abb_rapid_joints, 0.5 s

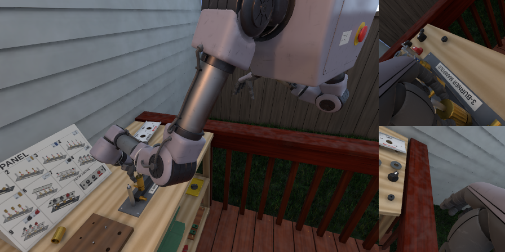R joints -13 21 129 14 -78 13, 399 -330 285, 0 0 -100, 100 0 0, 96, tips 15 -12 123, 26 105 124, 5 106 125, -16 106 122, -40 102 103. L joints 4 24 82 59 -78 -81, 408 342 100, 0 2 -100, -31 95 1, 14, tips 15 -26 124, 22 -65 125, 5 -45 62, -12 -43 56, -28 -40 51. Torso joints 692. Base. Camera -222 548 686, 69 -54 -49, -63 -77 -4
T_ROB_R: MoveAbsJ [-13.2,20.9,129.3,13.7,-77.8,13.2], vmax, fine, tool0;
T_ROB_R: g_MoveTo 96.0;
T_ROB_R: Set_thumb [15.0,-12.1,123.1];
T_ROB_R: Set_index [25.9,105.4,124.4];
T_ROB_R: Set_middle [5.0,106.3,125.3];
T_ROB_R: Set_ring [-16.1,106.2,121.7];
T_ROB_R: Set_little [-39.7,102.0,103.2];
T_ROB_L: MoveAbsJ [3.7,23.8,81.6,59.4,-77.9,-80.7], vmax, fine, tool0;
T_ROB_L: g_MoveTo 13.7;
T_ROB_L: Set_thumb [14.8,-25.9,124.4];
T_ROB_L: Set_index [22.0,-64.7,125.4];
T_ROB_L: Set_middle [5.0,-44.5,62.5];
T_ROB_L: Set_ring [-11.8,-42.8,55.6];
T_ROB_L: Set_little [-27.7,-40.0,50.7];
Set_torso [692.2];
Set_base [0.0,0.0,0.0];

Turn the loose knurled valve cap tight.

T_ROB_R: MoveAbsJ [-13.2,21.0,129.3,13.8,-77.8,13.3], vmax, fine, tool0;
T_ROB_R: Set_thumb [15.0,-12.0,123.1];
T_ROB_L: MoveAbsJ [26.0,11.4,52.4,30.1,-110.8,-146.5], vmax, fine, tool0;
T_ROB_L: g_MoveTo 0.0;
T_ROB_L: Set_thumb [15.4,-36.7,122.1];
T_ROB_L: Set_index [21.1,-54.4,121.6];
T_ROB_L: Set_middle [5.0,-44.6,62.4];
T_ROB_L: Set_ring [-11.7,-43.0,55.4];
T_ROB_L: Set_little [-27.5,-40.2,50.5];
Set_base [-0.1,0.2,0.0];
